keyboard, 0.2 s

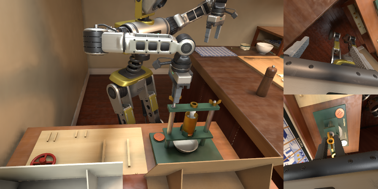R 149 402 619, 0 100 0, -14 0 99, 18. L 406 292 1079, 0 100 0, -69 0 -72, 110. Base. Camera 703, 3 54 84, 100 -5 0

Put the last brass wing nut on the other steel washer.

R> a1 f3 x8
